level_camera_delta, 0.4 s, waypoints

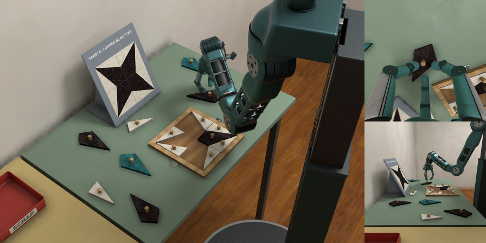R 101 1236 1462, 0 100 -1, -9 -1 -100, 31, tips 0 -24 153, 21 12 153, -20 12 152. Base. Camera 1290, 0 69 72, 100 0 0

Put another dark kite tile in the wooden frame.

R503507507502500500500t500499500i500500500m500500500 B500500500
